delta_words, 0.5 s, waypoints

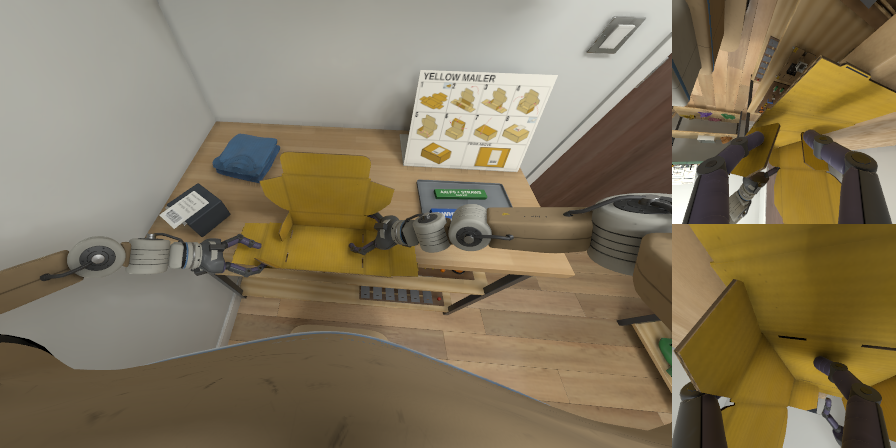R 64 574 336, -60 69 40, -34 24 -91, 69, tips 0 -43 146, 0 42 147. L -212 568 260, 70 65 30, -40 0 92, 45, tips 0 31 146, 0 -31 147. Base. Head 5 57. Camera 601, 0 84 54, 100 0 0

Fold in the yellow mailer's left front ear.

R right 2 down 9 near 2 tipaway 1 cw 1 tipright 1 open 4t500502499i500506501 L right 57 up 9 away 50 tipnear 1 cw 10 tipleft 3 close 2t500500500i500501500 B500500500
